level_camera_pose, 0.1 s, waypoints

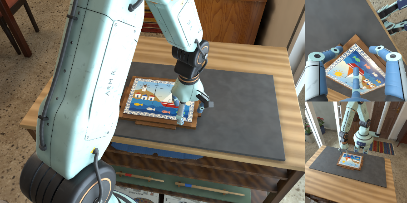R 78 658 537, 0 100 1, -100 0 -9, 73, tips 0 -45 147, 38 22 147, -39 22 147. Base. Camera 718, -4 75 66, 100 5 0
R520664384500600501400500491073t500500500i500500500m500500500 B500500500

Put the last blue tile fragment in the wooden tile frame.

R520651380500600500400500491074i501501500m499501500
